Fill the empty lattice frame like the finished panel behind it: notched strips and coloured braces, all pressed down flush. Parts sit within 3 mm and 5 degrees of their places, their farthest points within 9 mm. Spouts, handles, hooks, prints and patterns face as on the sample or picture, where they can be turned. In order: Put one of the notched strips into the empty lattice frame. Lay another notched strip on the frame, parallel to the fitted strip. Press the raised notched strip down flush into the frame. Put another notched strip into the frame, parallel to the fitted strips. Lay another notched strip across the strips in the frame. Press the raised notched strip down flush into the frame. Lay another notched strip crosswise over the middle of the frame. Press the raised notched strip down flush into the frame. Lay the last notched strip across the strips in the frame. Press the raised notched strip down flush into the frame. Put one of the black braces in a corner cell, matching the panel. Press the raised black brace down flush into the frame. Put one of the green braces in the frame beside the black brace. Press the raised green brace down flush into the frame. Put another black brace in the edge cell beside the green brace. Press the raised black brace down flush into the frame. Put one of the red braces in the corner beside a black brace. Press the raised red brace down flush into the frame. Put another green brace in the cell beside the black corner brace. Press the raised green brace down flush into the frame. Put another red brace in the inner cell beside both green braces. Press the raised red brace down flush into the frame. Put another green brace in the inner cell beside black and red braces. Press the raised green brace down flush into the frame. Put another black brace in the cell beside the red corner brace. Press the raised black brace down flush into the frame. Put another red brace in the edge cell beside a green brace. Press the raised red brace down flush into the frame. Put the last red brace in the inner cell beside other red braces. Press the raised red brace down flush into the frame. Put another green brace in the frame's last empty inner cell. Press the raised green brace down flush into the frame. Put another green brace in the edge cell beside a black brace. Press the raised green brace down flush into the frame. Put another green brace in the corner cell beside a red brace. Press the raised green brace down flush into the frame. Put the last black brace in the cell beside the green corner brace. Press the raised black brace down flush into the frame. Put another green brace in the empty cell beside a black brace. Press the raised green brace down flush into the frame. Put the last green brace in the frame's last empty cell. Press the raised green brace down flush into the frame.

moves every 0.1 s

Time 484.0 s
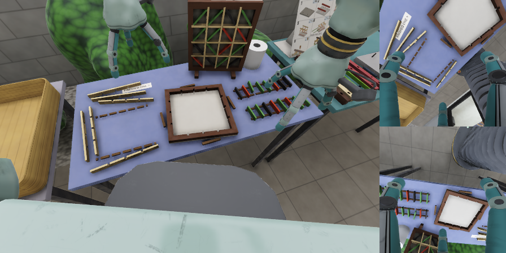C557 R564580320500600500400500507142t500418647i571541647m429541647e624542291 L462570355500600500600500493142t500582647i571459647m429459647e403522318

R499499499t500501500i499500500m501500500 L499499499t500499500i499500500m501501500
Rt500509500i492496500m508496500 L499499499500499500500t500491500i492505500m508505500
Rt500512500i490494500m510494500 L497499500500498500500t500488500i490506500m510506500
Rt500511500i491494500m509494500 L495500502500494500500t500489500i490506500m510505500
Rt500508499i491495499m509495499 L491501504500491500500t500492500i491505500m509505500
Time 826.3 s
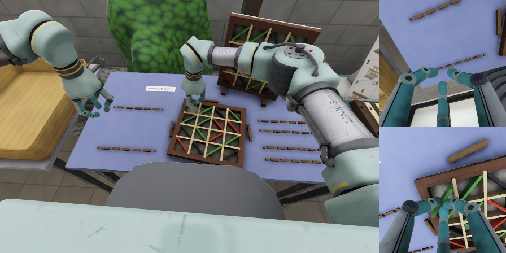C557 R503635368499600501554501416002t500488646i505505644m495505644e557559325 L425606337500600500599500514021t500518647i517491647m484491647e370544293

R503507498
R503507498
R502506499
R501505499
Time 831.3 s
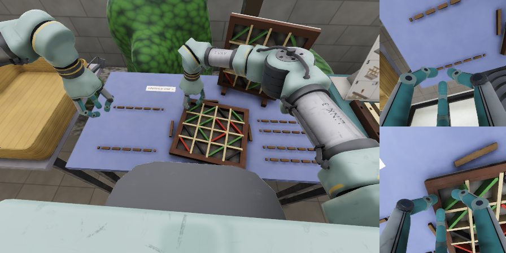C557 R501637371499600502554502416035t500480647i532513652m479508648e554560325 L425606337500600500599500514021t500518647i517491647m484491647e371544293

R504492494503501494500i510509501m505502498
R504494491505501490500i502506500
R502496490506501488500i496503500
R502497490506501487500i491501499
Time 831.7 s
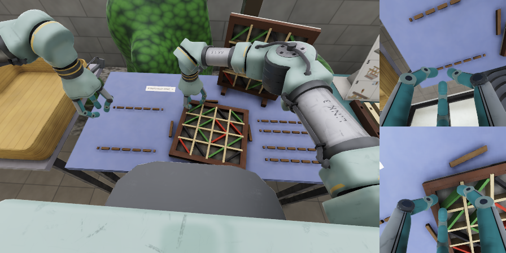C557 R502635370508599507554502416037t500481647i539516652m484510646e553557325 L425606337500600500599500514021t500518647i517491647m484491647e370544292

R500498490506500487500i486499498
R501498491505500490500i482498496
R500498493504500493500i481498495
Ri485497496
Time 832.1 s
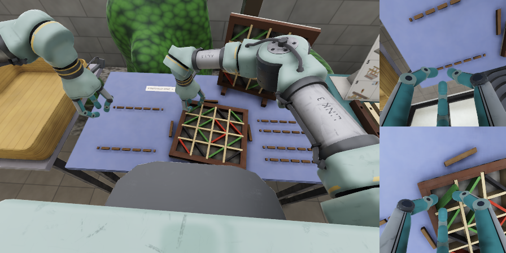C557 R502635368519597512554500416027t500481647i523514649m484510646e548555325 L425606337500600500599500514021t500518647i517491647m484491647e370544293

Ri493496498
R501499499500500500500
Ri499497499
R502499498499500501500
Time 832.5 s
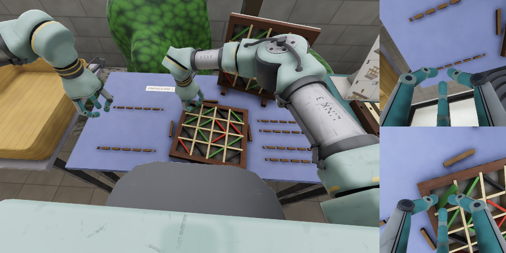C557 R502635368521597513553500415022t500481647i516510647m484510646e548554325 L425606337500600500599500514021t500518647i517491647m484491647e370544293

R507500494499502503500i500499500
R513501490498504506500
R514504490497506508500
R511506494496506509500
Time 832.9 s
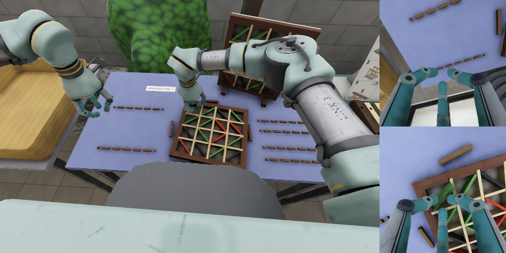C557 R505636365516598511551501414021t500481647i516509647m484510646e554555325 L425606337500600500599500514021t500518647i517491647m484491647e370544293

R506507498
R503508500
R501508500
R500507501
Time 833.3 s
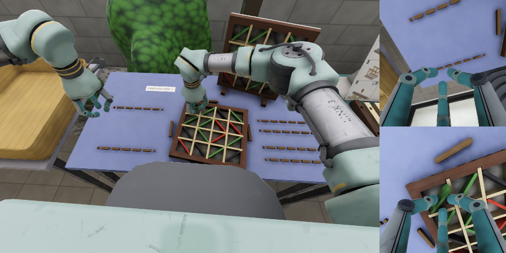C557 R506639365511599507547501412021t500481647i516509647m484510646e556558325 L425606337500600500599500514021t500518647i517491647m484491647e370544293

hold
R501502500
hold
hold
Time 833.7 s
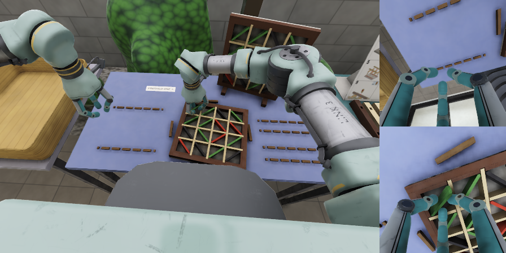C557 R506640366511599508547501412021t500481647i516509647m484509646e556559325 L425606337500600500599500514021t500518647i517491647m484491647e370544293

R501499498
Rt500505500i495497500m504498500
hold
Rt500505500i495497500
Rt500503500i495497500m504497500
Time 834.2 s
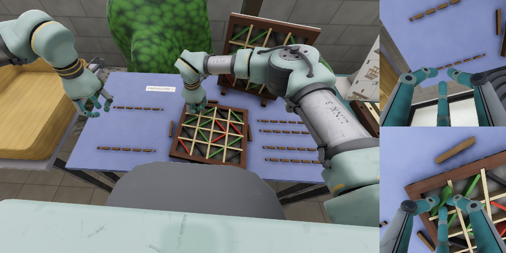C557 R506640366511599508548501412013t500485647i512507647m487508646e556559325 L425606337500600500599500514021t500518647i517491647m484491647e370544293

Rt500500499i494497499m504497500
Rt500500499i494496499m500499500
Ri494496499
Rt500505498i494495496m506496497
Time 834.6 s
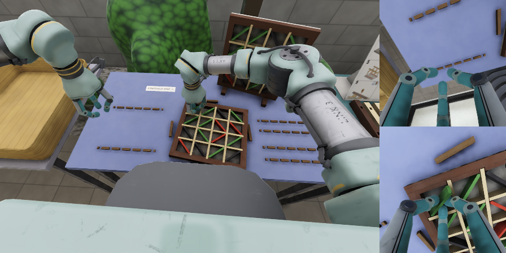C557 R506640366511599507547501412010t500484647i508506648m489507647e556559325 L425606337500600500599500514021t500518647i517491647m484491647e370544293

Rt500516492i482488486m519488488
Rt500525486i472483475m529483477
R500498499t500527483i471481472m529482474
hold
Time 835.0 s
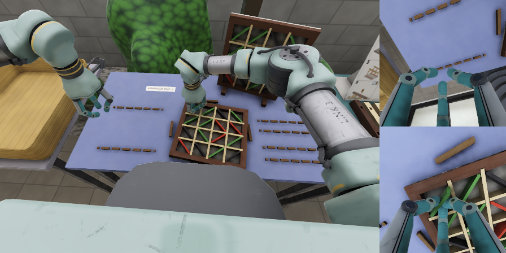C557 R506640366511599508547501412001t500487646i504504645m494504644e556559325 L425606337500600500599500514021t500518647i517491647m484491647e370544293

Ri472483474m527484476
hold
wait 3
R502498498
hold
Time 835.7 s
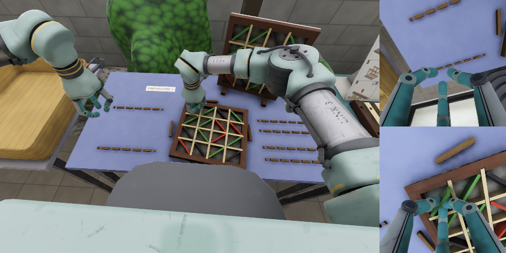C557 R506640366511599508548501412001t500487646i504504645m494504644e556559325 L425606337500600500599500514021t500518647i517491647m484491647e370544293

hold
hold
R502496499
R502493499
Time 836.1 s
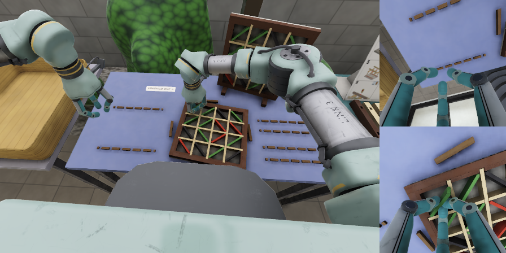C557 R506640366511599508547501412001t500487646i504504645m494504644e556559325 L425606337500600500599500514021t500518647i517491647m484491647e370544293

R502490499
R502489500500500501500
R502491501497499505500
R503494501494498508500
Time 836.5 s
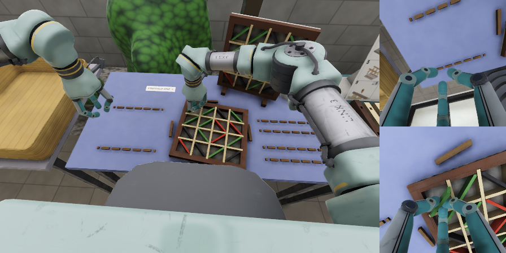C557 R506637366509599506548501412001t500487646i504504645m494504644e557557325 L425606337500600500599500514021t500518647i517491647m484491647e370544293

R503496502491496511500
R503498501490495513500
R503497502490495513500
R503498501490496513500
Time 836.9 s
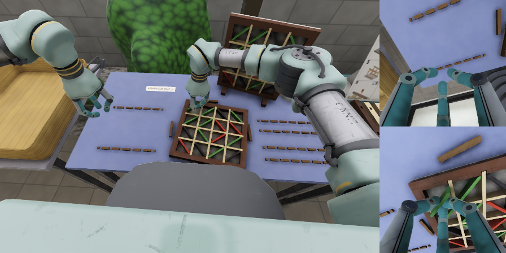C557 R507637367495600495552498415001t500487646i504504645m494504644e561560325 L425606337500600500599500514021t500518647i517491647m484491647e370544293

R502498501493497509500
hold
hold
hold
hold
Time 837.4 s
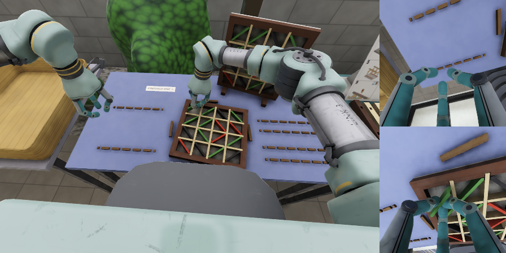C557 R507636367489599490554497416001t500487646i504504645m494504644e562561324 L425606337500600500599500514021t500518647i517491647m484491647e370544293

R501500498
R501501498501501501500
R500503498
R501504498
R501505499
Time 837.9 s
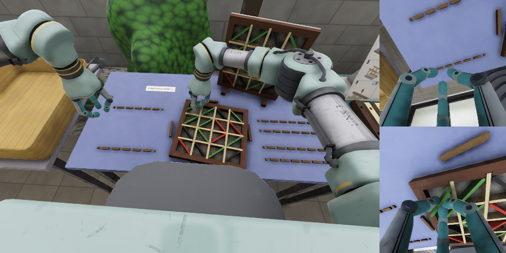C557 R506638367488599491554498416001t500487646i504504645m494504644e563562324 L425606337500600500599500514021t500518647i517491647m484491647e370544293

R501505499
R501505499
R501506498
R501505498
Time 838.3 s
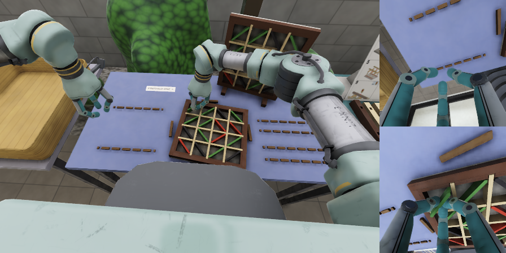C557 R506639367488599491553499415001t500487646i504504645m494504644e563563324 L425606337500600500599500514021t500518647i517491647m484491647e370544293

hold
hold
hold
R501500499
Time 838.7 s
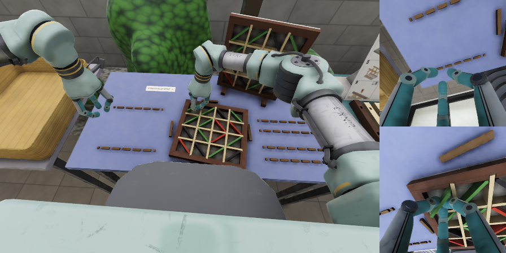C557 R506640367488599491553499415001t500487646i504504645m494504644e562564324 L425606337500600500599500514021t500518647i517491647m484491647e370544293

R501499499t500520489i478486482m521487484
Rt500507497i492495495m508495496
Rt500499500i501500500m499500500
Rt500498500i502501500m498501500
Rt500497499i502501499m497501499
R501499498t500496499i503501499m497501499
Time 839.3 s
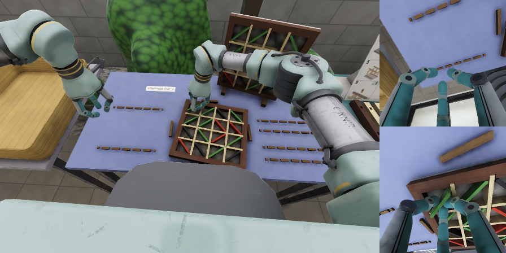C557 R507640367488599491553498415007t500484646i506506645m492506645e562564324 L425606337500600500599500514021t500518647i517491647m484491647e370544293

Rt500494500i510504500m493503501
Rt500497501i513505501m491504502
Ri509504502m493503502
Ri504501501
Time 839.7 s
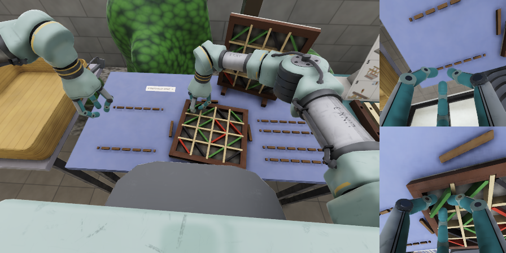C557 R506640367488599491553499416022t500480646i516510645m484510646e563564324 L425606337500600500599500514021t500518647i517491647m484491647e370544293

R501498499i502501502
R502495498
R502491498
R502486498i502501501
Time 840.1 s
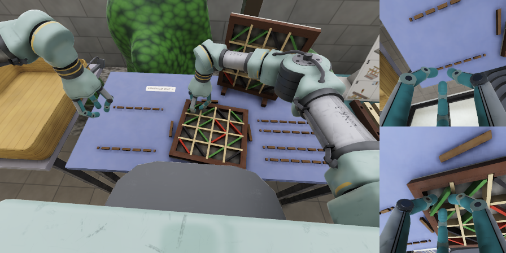C557 R507638367488599491553498415024t500480647i517510647m483510646e563563324 L425606337500600500599500514021t500518647i517491647m484491647e370544293

R500483499
R497485501503500497500i500499500
R494489502506500494500
R491495503509500492500i499500500
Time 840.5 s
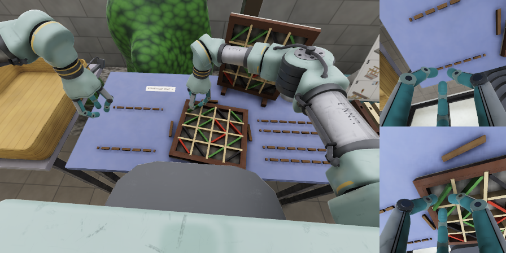C557 R505634367492600494553500415024t500480647i518510647m483510646e562560325 L425606337500600500599500514021t500518647i517491647m484491647e370544293

R491500504509501492500
R493506503507500494500
R497510501
R500512499
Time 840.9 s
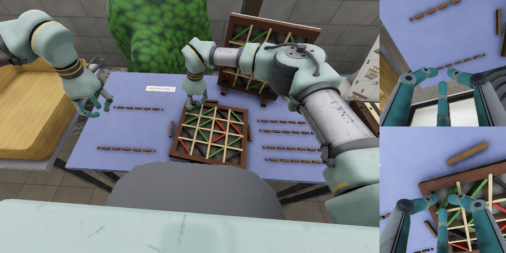C557 R504636369499600502553502415024t500480647i517511647m483510646e558559325 L425606337500600500599500514021t500518647i517491647m484491647e370544293

R501513498
R501517498i501499500
R501519499m499500501
R501516499m499501502
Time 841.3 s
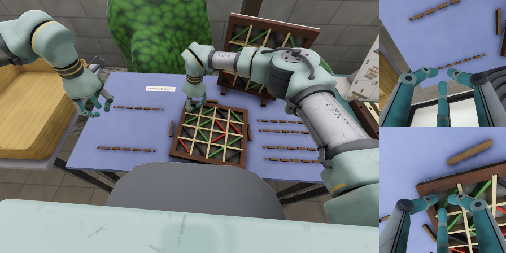C557 R503640370499600502553502415023t500480647i517510646m483509645e557561325 L425606337500600500599500514021t500518647i517491647m484491647e370544293

R501512499
Rm499501502
hold
Rm498501503
Ri502500502m498502503
